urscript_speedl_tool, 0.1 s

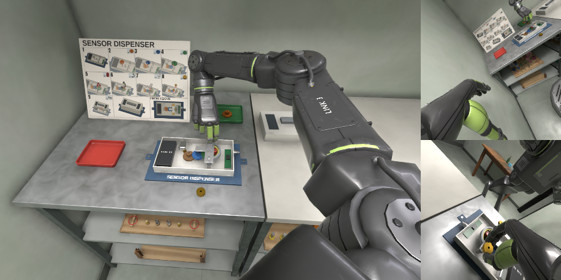R 1 463 484, -3 100 1, 15 1 -99, 18, tips 14 30 125, 24 63 126, 6 63 125, -10 43 56, -22 42 51. L -480 266 -124, 0 100 0, 7 0 -100, 96, tips 15 12 123, 21 -106 124, 4 -106 125, -13 -107 122, -28 -104 102. Base. Head -36 45. Camera 1340, 0 71 70, 100 0 0

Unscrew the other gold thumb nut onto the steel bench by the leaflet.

speedl(in_tool([0.004, -0.002, -0.001, 0.00, 0.00, -1.44]), a=5) # right
rq_move(245) # right
set_thumb([0.000, 0.000, 0.000]) # right
set_index([0.000, 0.000, 0.000]) # right
set_middle([0.000, 0.000, 0.000]) # right
set_ring([0.000, 0.000, 0.000]) # right
set_little([0.000, 0.000, 0.000]) # right
speedl(in_tool([0.000, 0.000, 0.000, 0.00, 0.00, 0.00]), a=5) # left
rq_move(0) # left
set_thumb([0.000, 0.000, 0.000]) # left
set_index([0.000, 0.000, 0.000]) # left
set_middle([0.000, 0.000, 0.000]) # left
set_ring([0.000, 0.000, 0.000]) # left
set_little([0.000, 0.000, 0.000]) # left
set_base([0.000, 0.000, 0.00])
set_head([0.00, 0.00])
